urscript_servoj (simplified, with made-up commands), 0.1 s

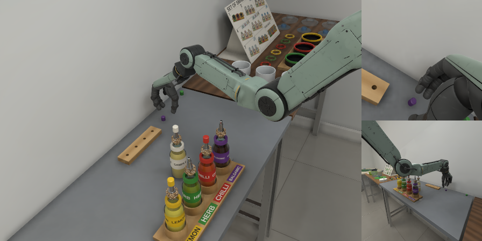R joints 8 30 69 8 -63 -14, 770 -54 75, -1 1 -100, 100 7 -1, 41, tips 19 26 149, 31 86 150, 8 86 150, -13 48 80. Torso joints 763. Base. Camera -27 702 810, 56 -58 -59, -75 -66 -6
servoj([0.1445, 0.5191, 1.2001, 0.1479, -1.1035, -0.2389])
rq_move(164)
set_thumb([0.019, 0.026, 0.149])
set_index([0.031, 0.086, 0.150])
set_middle([0.008, 0.086, 0.150])
set_ring([-0.013, 0.048, 0.080])
set_torso([0.763])
set_base([0.000, 0.000, 0.0000])

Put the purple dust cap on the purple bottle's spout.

servoj([0.1445, 0.5777, 1.0408, 0.1304, -0.9801, -0.2189])
set_index([0.031, 0.086, 0.149])
set_base([0.000, 0.000, 0.0004])
